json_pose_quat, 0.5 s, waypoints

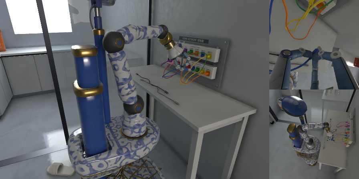R 400 22 175, 49 -31 -81, -12 -95 30, 5, tips 0 -14 132, 1 1 127, -12 11 133. Base. Camera -255 -726 443, 37 84 -39, 91 -41 -1
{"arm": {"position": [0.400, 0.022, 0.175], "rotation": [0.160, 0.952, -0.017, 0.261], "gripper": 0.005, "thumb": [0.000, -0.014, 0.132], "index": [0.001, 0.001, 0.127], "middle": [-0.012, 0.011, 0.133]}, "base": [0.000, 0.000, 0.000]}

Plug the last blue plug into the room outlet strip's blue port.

{"arm": {"position": [0.496, 0.089, 0.215], "rotation": [0.107, 0.902, 0.213, 0.360], "gripper": 0.000, "thumb": [0.000, -0.006, 0.126], "index": [0.001, 0.000, 0.127], "middle": [-0.003, 0.001, 0.125]}, "base": [0.000, 0.000, 0.001]}
